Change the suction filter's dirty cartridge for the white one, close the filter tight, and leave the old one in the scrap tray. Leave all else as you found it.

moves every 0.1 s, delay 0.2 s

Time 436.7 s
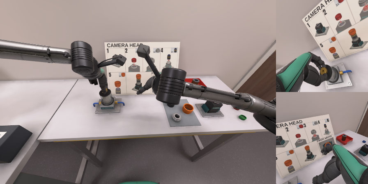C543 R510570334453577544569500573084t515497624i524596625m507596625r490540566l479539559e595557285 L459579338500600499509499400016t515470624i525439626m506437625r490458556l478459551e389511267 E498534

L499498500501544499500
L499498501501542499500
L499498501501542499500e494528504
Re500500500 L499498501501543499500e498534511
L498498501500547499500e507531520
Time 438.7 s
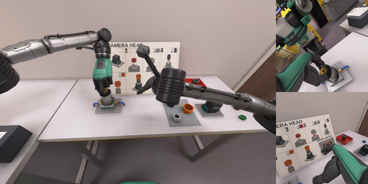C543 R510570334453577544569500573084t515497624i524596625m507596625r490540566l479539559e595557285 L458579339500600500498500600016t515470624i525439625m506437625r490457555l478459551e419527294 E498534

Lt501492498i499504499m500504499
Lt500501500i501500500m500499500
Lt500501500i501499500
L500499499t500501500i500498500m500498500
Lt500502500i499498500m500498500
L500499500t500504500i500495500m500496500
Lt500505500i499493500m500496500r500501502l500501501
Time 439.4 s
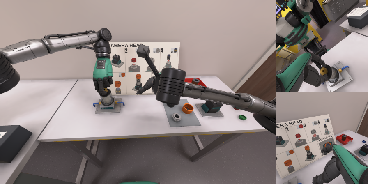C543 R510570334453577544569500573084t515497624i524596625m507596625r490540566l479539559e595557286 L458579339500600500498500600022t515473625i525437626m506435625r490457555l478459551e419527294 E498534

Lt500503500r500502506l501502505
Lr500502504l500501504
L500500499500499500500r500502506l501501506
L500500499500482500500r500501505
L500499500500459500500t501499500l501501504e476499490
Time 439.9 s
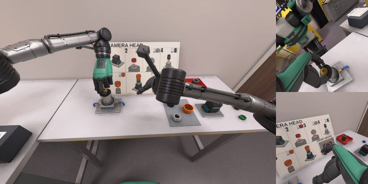C543 R510570334453577544569500573084t515497624i524596625m507596625r490540566l479539559e595557286 L458579339500600500498500600031t514477625i524430626m506431625r490459561l478460556e419527294 E498534

L499499500500446499500l500500502
L499499500500443499500r500500501
L499499499499443499500r500500501e455497471
L499498500500443499500
L500498500500442499500
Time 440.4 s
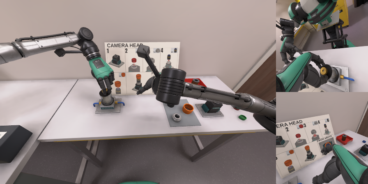C543 R510570334453577544569500573084t515497624i524596625m507596625r490540566l479539559e596557285 L459579339499600500421499561031t515476625i524430626m506431625r490460565l479461560e402526285 E498534

L500499499500442499500e462493461
L500499499500445499500
L500498499501448499500
L501498499501452499500e486485474
L501499499501457498500
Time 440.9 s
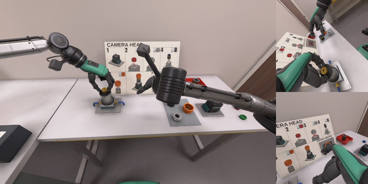C543 R510570334453577544569500573084t515497624i524596625m507596625r490540566l479539559e595557286 L458579339499600499406499465031t515476625i524430626m506431625r490460566l479461560e385522267 E498534

L501499499501460499500
L501501499500461500500e501490496
L501500500500460500500e503500504
L501499500500457500500e504508511
L500499500500452500500e512505520
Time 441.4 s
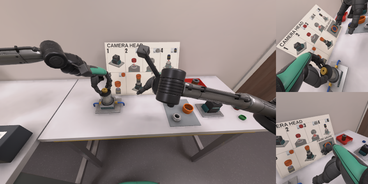C543 R510570334453577544569500573084t515497624i524596625m507596625r490540566l479539559e595557286 L458579339500600500456500410031t515476625i524430626m506431625r490460566l479461560e383517263 E498534

L500500500500447501500
L501500500500444501500
L501499501500443501500e541484536
L500500501499442501500e547484535
L500500500499442501500e548487531
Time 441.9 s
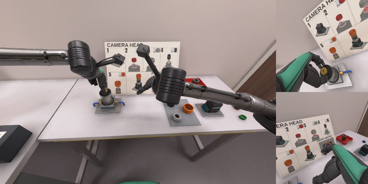C543 R510570334453577544569500573084t515497624i524596625m507596625r490540566l479539559e595557286 L458579339501600501549500413031t515476625i524430626m506431625r490460566l479461560e396514276 E498534

L500500499499443501500
L501501499498443501500e544496522
L501501499498443501500e545490516
L501499499498444501500e542489511
L501498499499453500500e530494507
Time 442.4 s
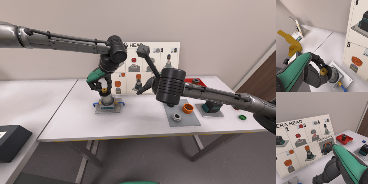C543 R510570334454577544569500573084t515497624i524596625m507596625r490540566l479539559e595557286 L458579339500600501600500499031t515476625i524430626m506431625r490460566l479461560e419510289 E498534

L500499499499463500500e519500505
L499500499499469500500e517499504
L500501499499474500500e523488499
L501499500500484500500e520486497
hold
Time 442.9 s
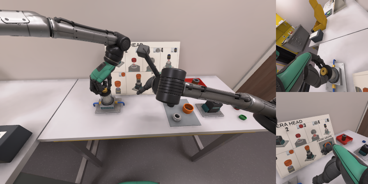C543 R510570334454577544569500573084t515497624i524596625m507596625r490540566l479539559e595557285 L459579338500600500578501563031t515476625i524430626m506431625r490460566l479461560e432506291 E498534

hold
hold
hold
L499500500t500499500i500503500m500501500
L500500500t500494500i500507500m500505500
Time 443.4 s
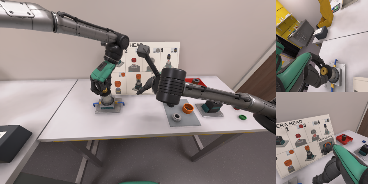C543 R510570334453577544569500573084t515497624i524596625m507596625r490540566l479539559e595557286 L459579338500600500575500567031t515476625i524430626m506431625r490460566l479461560e434505290 E498534

hold
Lt500495500i500507500m500505500
Lt500500499i500507500m500505500
Li499502500m500505500
Lt500497499i499504498m500501499
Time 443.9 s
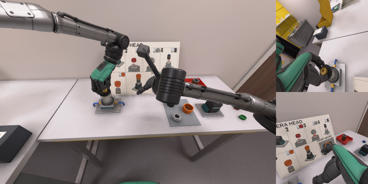C543 R510570334453577544569500573084t515497624i524596625m507596625r490540566l479539559e595557286 L458579339500600500575500566020t515472625i525438627m506437626r490460566l479461560e434505290 E498534

Lt501487497i499507497m500503498r500500499l500500499
Lt502479495i498510497m500506497r500500497l501500497
Lt502476493i498512496m500509496
Lr500500497l501499497
L500499499500515500500t501479493i498513496m500510496r500500497l501500497
L499499499500537500500l500500498e488492494
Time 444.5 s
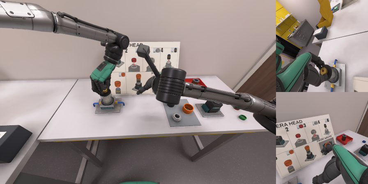C543 R510570334453577544569500573084t515497624i524596625m507596625r490540566l479539559e595557285 L458579339500600500575500567017t516470624i524439626m506438625r490460563l479461557e434505290 E498534

L500499499501552500500r500500497l500500498
L500499499501556500500
L500499499500557500500r500499497l500499498
L500499500500557500500e462495483
L500499500500557500500e452505482
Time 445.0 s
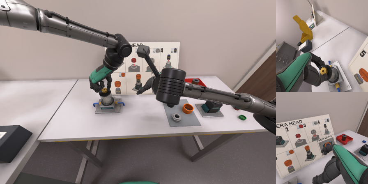C543 R510570334453577544569500573084t515497624i524596625m507596625r490540566l479539559e595557286 L458579339500600500600500496017t516470624i525440626m507438625r491460559l479460554e424499285 E498534

L499499500501557500500r499499499l500499498
L499499499501557499500e447516474
L500498499501556499500e444527472
L499498500501556500500r500499499
L499498499501555500500
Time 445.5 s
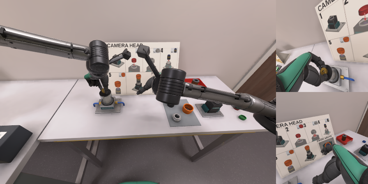C543 R510570334453577544569500573084t515497624i524596625m507596625r490540566l479539559e595557286 L458579339500600500547500412016t515470624i525440626m507438625r490458557l478459551e397506273 E498534

L499498500501552499500
L499498500501547499500e480517481
L499498500501543499500
L499498501500541499500e491521497
L499498501500541499500e493531504
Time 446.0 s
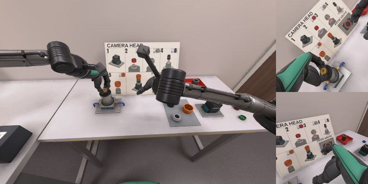C543 R510570334453577544569500573084t515497624i524596625m507596625r490540566l479539559e595557285 L459580339499600500456500410017t515470624i525439626m507438625r490458556l478459551e383517262 E498534

Re500501500 L498498501500543499500e498534510
L498498501500547499500e506530518
L498498501500552499500
L499498501500555499500
L499498501499556500500
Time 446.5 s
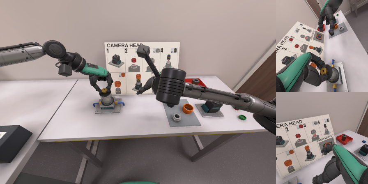C543 R510570334453577544569500573084t515497624i524596625m507596625r490540566l479539559e595557286 L458580339499600500404499470017t516470624i525439626m507438625r490458556l478459551e385531270 E498534

L499498501499557500500e539503539
L499499501499557500500
L499499500499557500500e546495533
L499499499499557500500t499480493i497516494r500499500
L499499499500555501500e542493521
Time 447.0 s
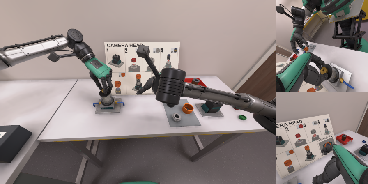C543 R510570334453577544569500572084t515497624i524596625m507596625r490540566l479539559e595557285 L458579339501600500433500574016t518469624i525437627m506438625r490458556l478459551e404533288 E498534

L499500499500552501500e538483515
L498499499500535501500t495481494e525481508
L497499500500515501500
L496499500t491481493m500506497
hold
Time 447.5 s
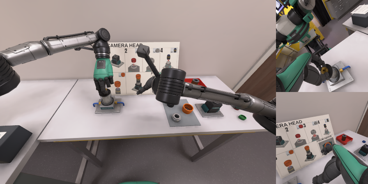C543 R509570334453577544569500573084t515497624i524596625m507596625r490540566l479539559e595557286 L459579339501600500497500600015t523469624i526438626m505441625r490457556l478459551e419527294 E498534

Lt493484495i497513496m501505498
Lt497493498i499505498m501502499
Lt501501500i500499500m501500500
Lt500501500i500499500m500499500
Lt500502500i500499500m500498500
L498499500t500502500i500498500m500499499
